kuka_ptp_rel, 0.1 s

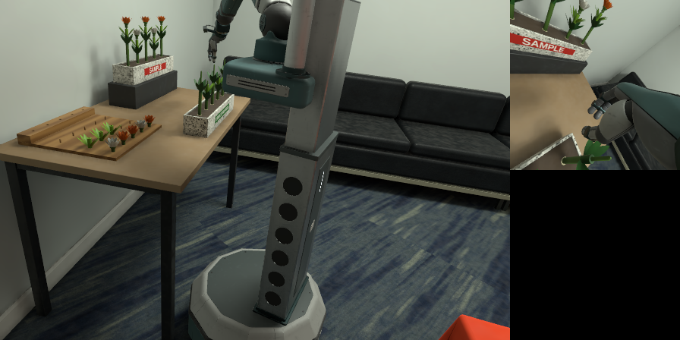R joints 46 58 65 19 0, 586 -521 1010, 0 0 -100, 70 -72 1, 25, tips 15 27 124, 24 67 125, 6 67 125. Torso joints 752. Base. Camera -341 1052 1281, 34 -84 -43, -90 -42 11

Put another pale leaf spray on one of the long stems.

PTP_REL {A1 -1.39, A2 -2.17, A3 4.08, A4 -1.91, A5 -0.02}
GRIP(21.6)
SET_thumb({thumb_x 0.0, thumb_y 2.5, thumb_z -1.0})
